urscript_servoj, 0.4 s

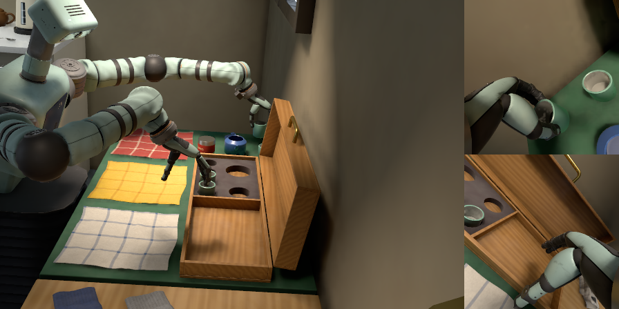R joints 97 85 -62 127 -136 93 -139, 529 -221 934, 0 0 -100, 100 0 0, 81, tips 13 -10 103, 18 89 104, 3 90 105. L joints 92 63 -63 58 93 -69 45, 750 367 870, 0 0 -100, -99 -11 0, 39, tips 13 -11 105, 18 -62 105, 3 -63 105. Torso joints 119. Base. Camera 590 -1326 1483, 4 92 -40, 100 -1 8
servoj([1.6947, 1.4869, -1.0806, 2.2138, -2.3742, 1.6190, -2.4260]) # right
rq_move(0) # right
set_thumb([0.013, -0.010, 0.103]) # right
set_index([0.018, 0.089, 0.104]) # right
set_middle([0.003, 0.090, 0.105]) # right
servoj([1.6015, 1.0986, -1.1062, 1.0163, 1.6172, -1.2091, 0.7824]) # left
rq_move(133) # left
set_thumb([0.013, -0.011, 0.105]) # left
set_index([0.018, -0.062, 0.105]) # left
set_middle([0.003, -0.063, 0.105]) # left
set_torso([0.119])
set_base([0.000, 0.000, 0.0000])

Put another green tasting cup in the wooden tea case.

servoj([1.6274, 1.2052, -1.0710, 1.2374, 1.6925, -1.3107, 0.8254]) # left
rq_move(180) # left
set_thumb([0.013, -0.026, 0.103]) # left
set_index([0.018, -0.054, 0.103]) # left
set_middle([0.003, -0.056, 0.103]) # left
